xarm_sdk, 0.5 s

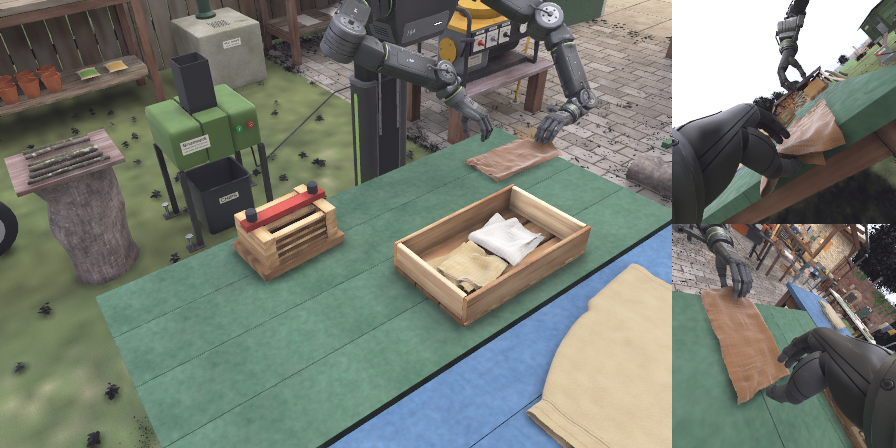R 481 -137 101, 7 4 -100, 86 50 9, 34, tips 12 16 105, 18 62 105, 4 63 105, -10 63 102, -23 65 92. L 540 97 16, 7 -68 -73, -7 73 -68, 30, tips 13 -20 104, 18 -62 105, 4 -63 105, -11 -60 102, -23 -61 92. Base. Camera 1391 -1245 858, -66 44 -60, 59 80 -6
right.set_servo_cartesian([481.0, -136.9, 101.1, 175.0, 0.0, 120.0])
right.set_gripper_position(356)
right.move_thumb(12.2, 16.0, 104.9)
right.move_index(17.9, 62.1, 105.4)
right.move_middle(3.6, 62.5, 105.5)
right.move_ring(-10.5, 62.7, 102.4)
right.move_little(-23.0, 64.7, 92.0)
left.set_servo_cartesian([540.0, 97.2, 16.3, -136.9, 0.2, -174.6])
left.set_gripper_position(317)
left.move_thumb(12.5, -19.6, 104.2)
left.move_index(17.5, -61.8, 105.2)
left.move_middle(3.6, -62.7, 105.2)
left.move_ring(-10.6, -60.3, 102.5)
left.move_little(-23.5, -61.4, 91.7)
base.move(0.0, 0.0, 0.0)

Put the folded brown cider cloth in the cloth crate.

right.move_thumb(12.3, 15.8, 104.9)
right.move_middle(3.7, 62.9, 105.4)
right.move_little(-22.9, 64.9, 92.0)
left.set_servo_cartesian([539.0, 97.4, 17.3, -136.9, 0.2, -174.6])
left.set_gripper_position(166)
left.move_thumb(13.0, -26.6, 105.0)
left.move_index(17.5, -53.9, 105.7)
left.move_middle(3.7, -50.3, 105.8)
left.move_ring(-10.6, -52.4, 102.2)
left.move_little(-23.6, -54.1, 91.7)
base.move(-0.1, 0.1, 0.0)
